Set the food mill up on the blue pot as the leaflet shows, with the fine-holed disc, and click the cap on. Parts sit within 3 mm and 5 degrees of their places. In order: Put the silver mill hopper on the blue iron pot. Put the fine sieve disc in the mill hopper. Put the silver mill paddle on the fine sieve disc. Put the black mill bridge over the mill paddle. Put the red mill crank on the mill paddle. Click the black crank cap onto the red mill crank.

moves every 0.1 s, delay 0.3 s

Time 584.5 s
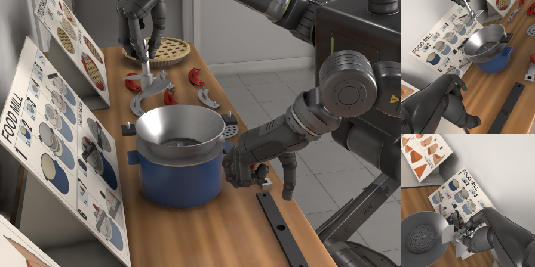C529 R477572458499600500424499435005t516536624i524555626m506556625r490543556l478541551e503549549 L525609403500600500598500479042t515496625i516420613m506457575r490459566l479461560e624564383

R519524487499483500500 L515530512500484500500t501491489
R515526491499484500500 L511526510500487500500t499501501
R509524495499486500500 L506519507500492500500t500498500i501505499m500500498r500500499l500500499
R506521497500488500500 L504513505500496500500t500498498i500501500m500499500r500501500l501500500
R503516499500493500500 L502506502t501498496
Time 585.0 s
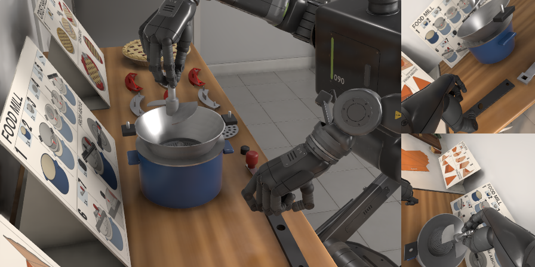C529 R489581448498600499449498414005t516536624i524555626m506556625r490543556l478541551e501555546 L534626410500600500599500510026t516483608i516427608m506457575r490459566l479461560e631568382

R502512501499496500500t499513495 Lt500499498m500500501r500500501
R501506502 L501499501t500498499i500499500
R500502502
hold
hold
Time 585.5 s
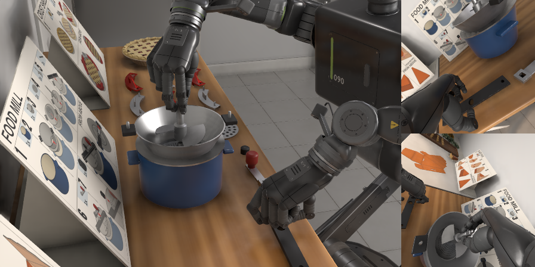C529 R492592446497600498464498407005t516536624i524555626m506556625r490543556l478541551e498562546 L536633411500600500598500518024t516481606i517428608m506456574r490460566l479461560e630570381

hold
R501499502500502500500
R501500502499507501500
R501501502499508502500
R500503502
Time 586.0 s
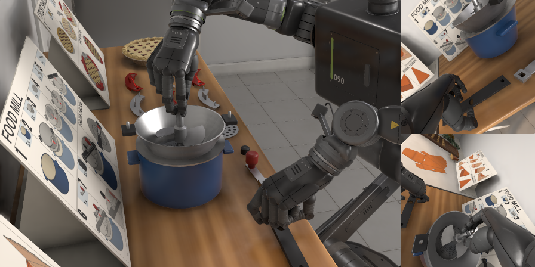C529 R492593446498600498465497407005t515535624i524554626m506556625r490543556l478541551e498563547 L536633411500600500598500518022t516479606i517428608m506456574r490460567l479461560e630570381

R500504502t502514496
R500505501
R501505501
R501505501
R501504502
